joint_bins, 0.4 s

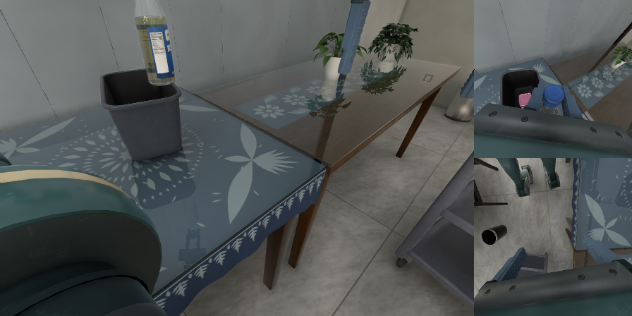R joints 145 -11 -119 53 -26 99 -126, 409 82 345, 0 0 -100, 0 100 0, 110. L joints 11 121 18 86 81 -75 -138, 431 600 455, 63 57 -53, 67 -75 -1, 32. Torso joints 254. Camera 96 57 416, 61 52 -60, 65 -76 0

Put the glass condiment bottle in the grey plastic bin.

128 128 128 127 128 129 128 255 171 102 83 145 90 120 143 0 127
